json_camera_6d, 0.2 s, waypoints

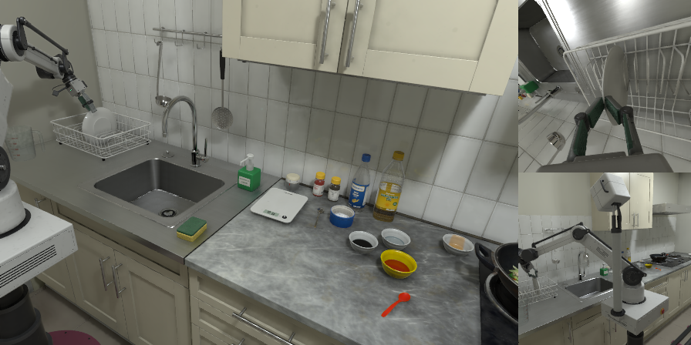R -820 -305 1659, 47 80 37, -74 12 67, 4. Base. Camera 1571, 6 -90 -44
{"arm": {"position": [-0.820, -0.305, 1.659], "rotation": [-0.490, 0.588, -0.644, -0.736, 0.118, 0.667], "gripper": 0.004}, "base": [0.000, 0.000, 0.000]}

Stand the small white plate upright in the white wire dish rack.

{"arm": {"position": [-0.820, -0.305, 1.659], "rotation": [-0.490, 0.588, -0.644, -0.736, 0.117, 0.667], "gripper": 0.038}, "base": [0.000, 0.000, 0.000]}
